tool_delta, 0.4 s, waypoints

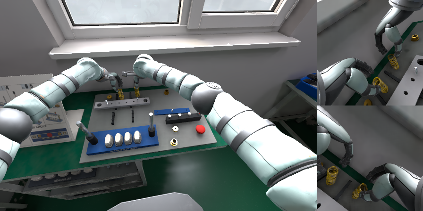R -113 449 542, -20 98 -3, -13 1 99, 34, tips 13 16 105, 20 62 105, 6 62 106. L -207 451 515, 21 98 -3, -13 -1 -99, 33, tips 13 -16 105, 20 -62 106, 5 -62 105. Base. Head -9 41. Camera 550, 2 76 65, 100 -2 0

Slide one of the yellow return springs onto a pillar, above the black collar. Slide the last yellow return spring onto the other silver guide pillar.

R495498527500500500485t500508500i500492500m500490500 L496499526500501500485t499492500i500510500m500508500 B500500500
